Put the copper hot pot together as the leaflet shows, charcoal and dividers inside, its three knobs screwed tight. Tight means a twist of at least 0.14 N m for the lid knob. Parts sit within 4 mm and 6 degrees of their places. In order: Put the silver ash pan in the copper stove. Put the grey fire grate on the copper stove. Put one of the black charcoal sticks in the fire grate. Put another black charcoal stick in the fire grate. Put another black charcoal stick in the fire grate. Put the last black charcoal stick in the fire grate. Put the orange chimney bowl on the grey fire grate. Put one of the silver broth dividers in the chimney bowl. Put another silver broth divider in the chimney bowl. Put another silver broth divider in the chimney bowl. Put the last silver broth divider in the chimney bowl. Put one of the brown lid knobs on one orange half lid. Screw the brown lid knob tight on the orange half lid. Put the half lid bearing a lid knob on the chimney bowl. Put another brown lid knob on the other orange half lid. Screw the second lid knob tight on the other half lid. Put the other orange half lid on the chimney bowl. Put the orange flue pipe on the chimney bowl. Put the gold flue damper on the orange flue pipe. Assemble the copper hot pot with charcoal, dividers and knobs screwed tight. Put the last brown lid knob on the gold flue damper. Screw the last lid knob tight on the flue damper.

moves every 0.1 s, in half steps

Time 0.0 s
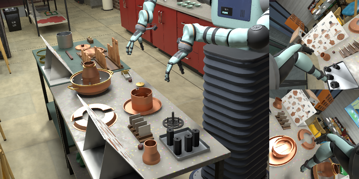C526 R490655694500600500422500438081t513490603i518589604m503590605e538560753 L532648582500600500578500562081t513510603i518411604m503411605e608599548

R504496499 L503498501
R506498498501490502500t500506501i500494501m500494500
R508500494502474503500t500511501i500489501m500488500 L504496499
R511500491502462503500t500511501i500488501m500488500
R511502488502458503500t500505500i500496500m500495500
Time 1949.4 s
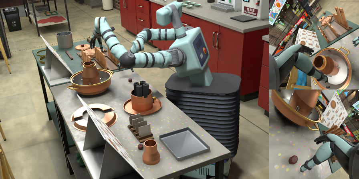C526 R469714768500600500405500532081t513489603i518589604m504590605e511672833 L430660733501600501565500424081t513511603i518411604m503410606e479656665

hold
B504496500
B513488500
B522479500
B526476500
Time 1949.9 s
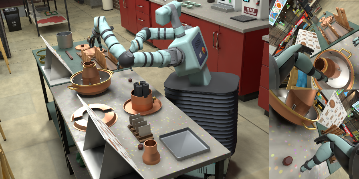C526 R467714774500600500405500532081t513489603i518589604m504590605e509672840 L427660739500600501565501424081t513511603i518411604m503410606e476656672

B522480500
B511490500
hold
hold
hold
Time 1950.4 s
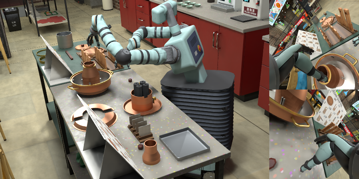C526 R464713781500600500405500532081t513489603i518589604m504590605e505671846 L424660746500600501565501424081t513511603i518411604m503410606e474656678

hold
hold
hold
hold
hold
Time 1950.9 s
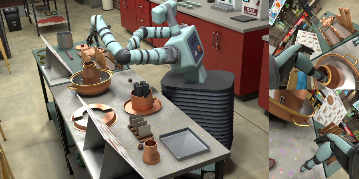C526 R463714782500600500405500532081t513489603i518589604m504590605e505672847 L423660747501600501565500424081t513511603i518411604m503410606e473656678

hold
hold
hold
hold
hold
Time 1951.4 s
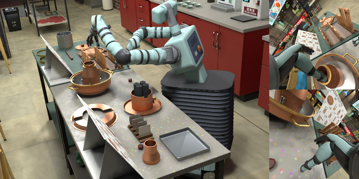C526 R463714782500600500405500532081t513489603i518589604m504590605e505672847 L423660747501600501565500424081t513511603i518411604m503410606e473656678

hold
hold
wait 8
B495504500
B486513500
B477522501
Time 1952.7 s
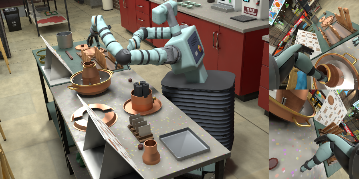C526 R464715780500600499405501532081t513489603i518589604m504590605e507672843 L425661745501600500565499424081t513511603i518411604m503410606e475656675

B475524501
B480518500
hold
hold
hold
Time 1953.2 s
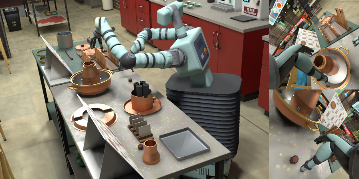C526 R469714768500600500405500532081t513489603i518589604m504590605e511673834 L430660733501600501565500424081t513511603i518411604m503410606e479656666

hold
hold
hold
hold
hold
